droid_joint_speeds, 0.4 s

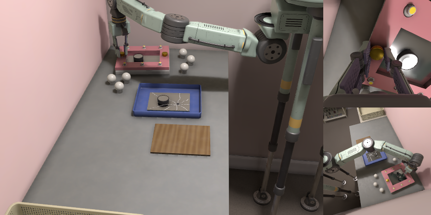R joints -12 102 95 58 -103 -92 13, 852 -196 63, 0 0 -100, -86 -51 0, 25. Torso joints 580. Base. Camera 433 1373 860, 12 -81 -57, -99 -14 -2

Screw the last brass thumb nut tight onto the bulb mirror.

[-0.01, -0.06, -0.11, 0.01, 0.12, -0.06, 2.07, 0.85, 0.002, 0.000, 0.000, 0.000]
